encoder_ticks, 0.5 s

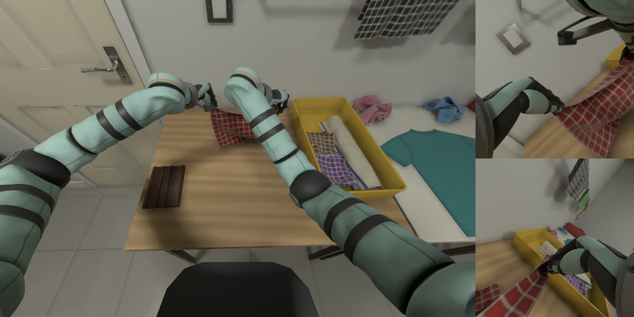R joints 63 -2 -15 72 21 -151 148, 619 -131 181, 31 -19 -93, 25 -93 27, 0, tips 13 40 104, 19 44 106, 3 39 106. L joints 65 46 -46 101 56 -71 81, 616 80 199, 26 -28 -92, -94 14 -31, 0, tips 12 -39 105, 19 -43 106, 3 -38 105. Torso joints 235. Base. Head 0 46. Camera 144 1 551, 59 0 -81, 0 -100 0
2770,2025,1878,2866,2286,333,3736,0,13,40,104,19,44,106,3,39,106,2790,2567,1520,3202,2682,1238,2965,0,12,-39,105,19,-43,106,3,-38,105,235,0,0,2048,2047,2569

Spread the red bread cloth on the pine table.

2684,2024,1810,2994,2363,244,3793,0,17,71,85,15,18,92,5,26,97,2708,2619,1522,3301,2632,1268,2963,0,18,-74,84,14,-17,91,5,-27,98,236,0,0,2048,2047,2569
